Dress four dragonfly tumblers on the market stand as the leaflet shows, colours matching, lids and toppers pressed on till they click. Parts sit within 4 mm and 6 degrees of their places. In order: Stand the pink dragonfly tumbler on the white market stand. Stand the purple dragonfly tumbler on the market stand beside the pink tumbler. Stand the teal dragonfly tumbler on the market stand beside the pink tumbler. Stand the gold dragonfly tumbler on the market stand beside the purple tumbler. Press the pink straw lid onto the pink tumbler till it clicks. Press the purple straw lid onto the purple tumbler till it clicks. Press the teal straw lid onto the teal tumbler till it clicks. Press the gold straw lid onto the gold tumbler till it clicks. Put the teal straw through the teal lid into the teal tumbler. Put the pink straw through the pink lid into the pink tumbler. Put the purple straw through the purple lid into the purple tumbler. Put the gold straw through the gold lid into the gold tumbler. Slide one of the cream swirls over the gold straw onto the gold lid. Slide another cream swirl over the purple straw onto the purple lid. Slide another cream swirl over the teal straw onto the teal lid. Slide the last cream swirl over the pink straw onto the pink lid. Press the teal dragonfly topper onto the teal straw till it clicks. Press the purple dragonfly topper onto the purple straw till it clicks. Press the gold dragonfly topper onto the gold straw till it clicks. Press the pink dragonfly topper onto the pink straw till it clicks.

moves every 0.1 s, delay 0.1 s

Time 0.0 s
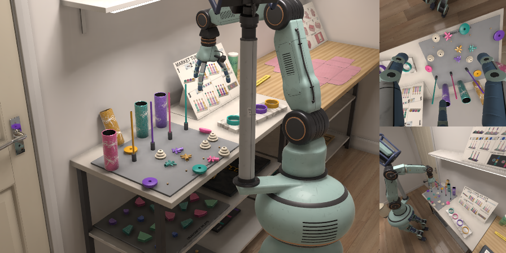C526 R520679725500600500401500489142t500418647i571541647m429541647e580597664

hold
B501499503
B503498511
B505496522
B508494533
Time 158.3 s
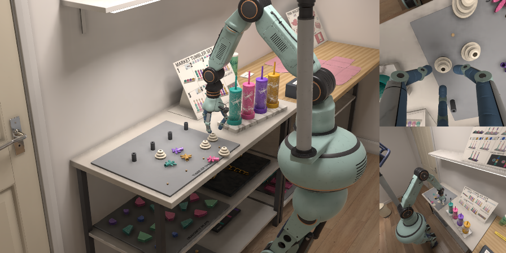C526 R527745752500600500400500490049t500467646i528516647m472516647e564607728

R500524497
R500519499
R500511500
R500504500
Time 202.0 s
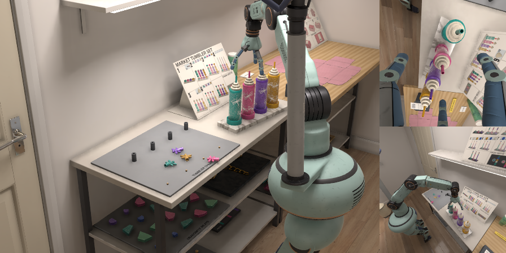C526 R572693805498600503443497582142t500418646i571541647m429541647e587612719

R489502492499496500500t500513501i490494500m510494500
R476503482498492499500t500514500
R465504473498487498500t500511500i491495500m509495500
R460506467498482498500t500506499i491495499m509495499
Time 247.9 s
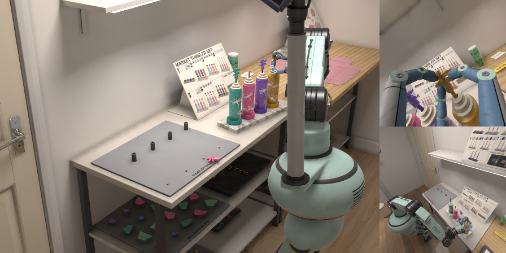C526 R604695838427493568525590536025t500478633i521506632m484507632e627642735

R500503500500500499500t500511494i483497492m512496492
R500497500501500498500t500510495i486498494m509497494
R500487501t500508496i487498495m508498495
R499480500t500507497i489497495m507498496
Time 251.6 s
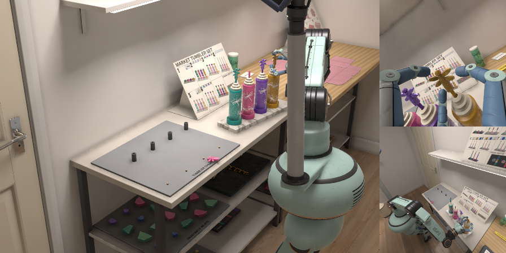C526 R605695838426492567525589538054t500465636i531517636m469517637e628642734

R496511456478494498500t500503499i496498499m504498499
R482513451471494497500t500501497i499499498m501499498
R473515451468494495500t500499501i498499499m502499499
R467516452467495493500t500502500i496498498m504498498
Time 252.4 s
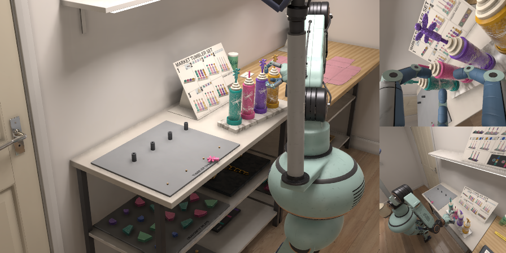C526 R590707799424546546536589471046t500468633i527516632m473516633e618611719

R461516452478498484500
R461516452482496483500
R461516452485495482500
R462516452488494482500
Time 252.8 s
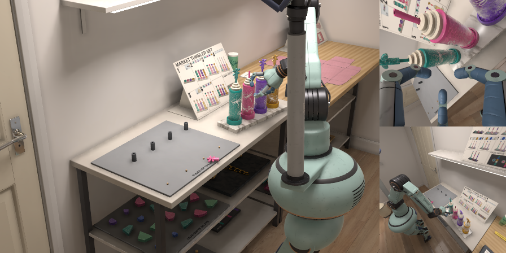C526 R574715777437573525555565448049t500468633i528516632m472516633e604601709

R462516452491492482500
R463517452493489482500
R463517452495486483500
R463518451498484484500
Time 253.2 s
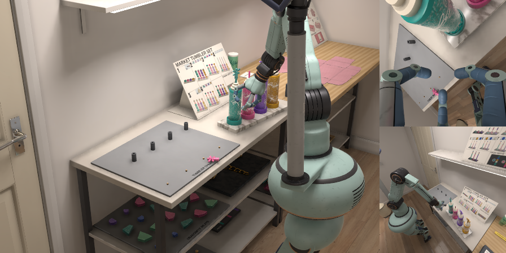C526 R558723756457590507575540448049t500468633i528516632m472516633e590596701

R464518451500482485500
R464519450501479486500
R465521451501477487500
R466523452502476488500
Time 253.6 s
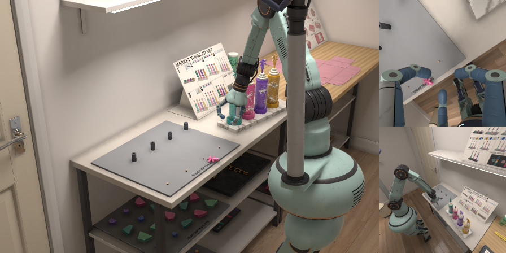C526 R543731734479598498594520471049t500468633i528516632m472516633e576596694

R468524452502475489500
R471528454502475491500
R474531460502477493500
R482529472502484496500
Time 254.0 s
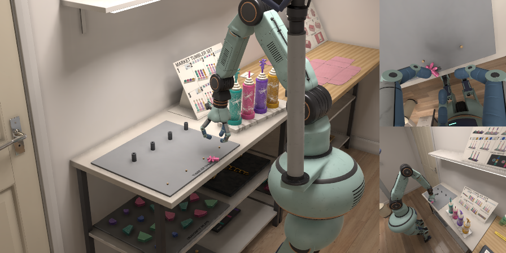C526 R529742714496600497600504508049t500468633i528516632m472516633e559601689

R491525486501491498500
R498515495
R500505499
R500500500
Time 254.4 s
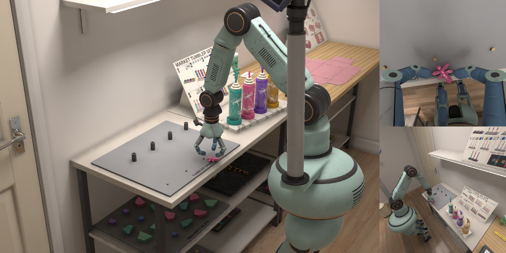C526 R524753706501600499597499524049t500468633i528516632m472516633e548608688

hold
R500501500
R500507500
R500515499
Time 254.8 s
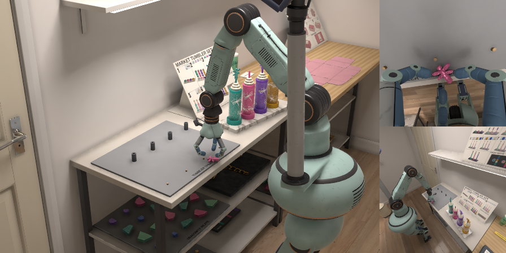C526 R524753706501600499597499523049t500468633i528516632m472516633e548609688

R500519499
R500517500
R500511501
hold
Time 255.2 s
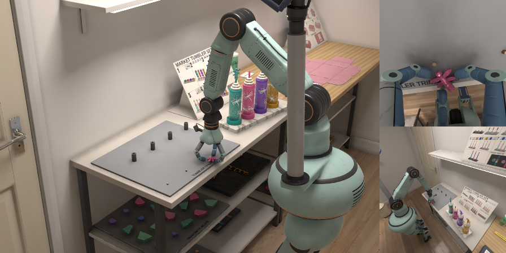C526 R524760705501600499597499523049t500468633i528516632m472516633e544614691

R500502500
Ri500499501
hold
Ri500499502
R500501500t500503501i497498502m503498500
Rt500505501i496497501m505497500
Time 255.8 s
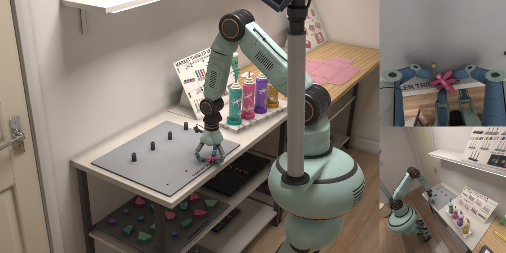C526 R524760705501600499597500523048t500468632i528516632m472516633e544614691

R500501500t500504500
Rt500503500i496497500m504497500
Rt500506500i496497500m504497500
Ri496497500m504497500
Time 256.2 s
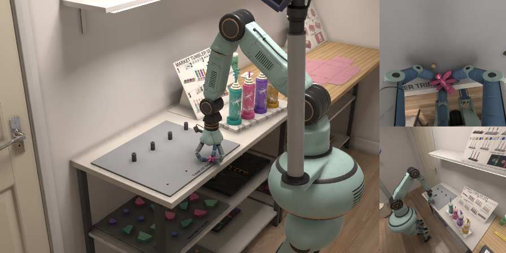C526 R524760706501600499597499523038t500473633i524514632m477513633e544614691

Ri496498500m505498500
Rt500503500i500501500m500501500
Rt500498500i499500500m501500500
Rt500502498i494497497m507497496
Rt500507496i487492493m514492492
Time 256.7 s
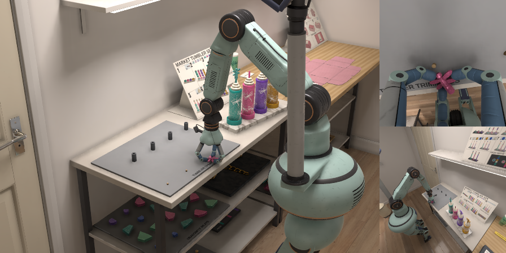C526 R524760705501600499597499523033t500477633i523513632m479512633e544614691

Rt500512493i482490488m519490487
Ri483491489m517492489
Rt500511494i482492490m517492489
hold
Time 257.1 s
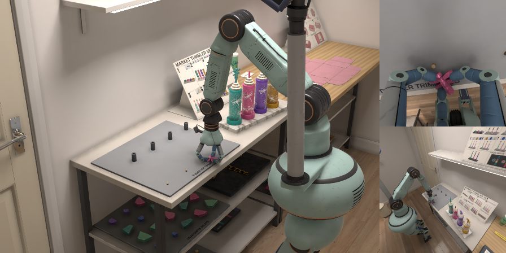C526 R524761705501600499597499523026t500479631i520510630m482509631e544615691

hold
Ri483492490
hold
R500493500
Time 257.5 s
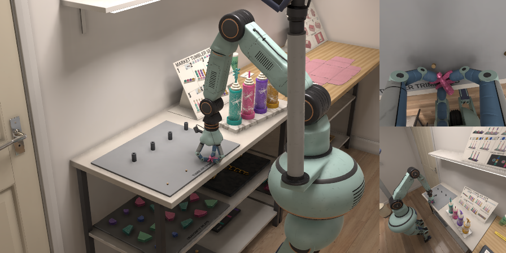C526 R524761705501600499597499523026t500480631i520510631m482509631e544615691

R500485500
R501480502500501500500
R503478505500503501500
R507471515499510504500
